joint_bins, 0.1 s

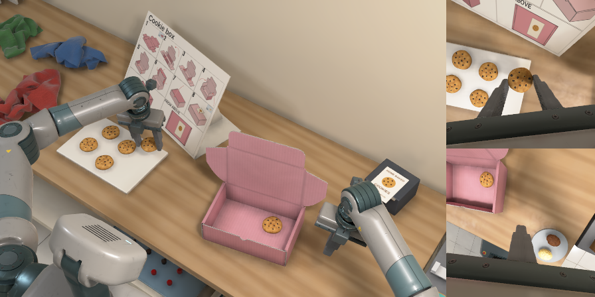R joints 69 51 -60 109 -94 95 -132, 588 -265 168, 6 21 -98, 10 -98 -20, 0. L joints 79 44 -81 77 75 -81 45, 749 369 94, 18 3 -98, 20 -98 0, 56. Torso joints 768. Base. Camera -335 -474 1581, 58 32 -75, 46 -89 -2

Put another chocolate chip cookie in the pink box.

128 128 128 128 128 128 128 1 128 126 128 142 127 124 141 109 128 128 128 128
